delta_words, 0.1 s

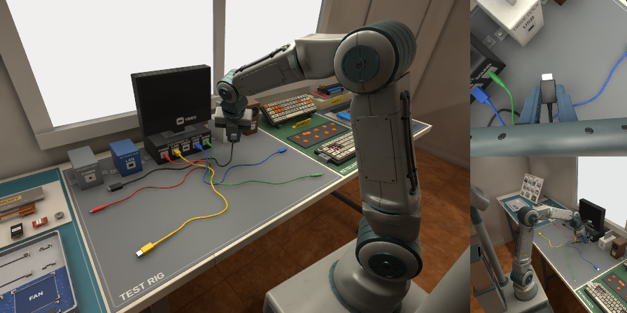R 14 418 766, 4 91 41, 100 0 -10, 20. Camera 505, 2 54 84, 100 -4 0

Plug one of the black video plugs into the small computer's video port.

R left 27 down 1 near 41 ccw 14 close 20
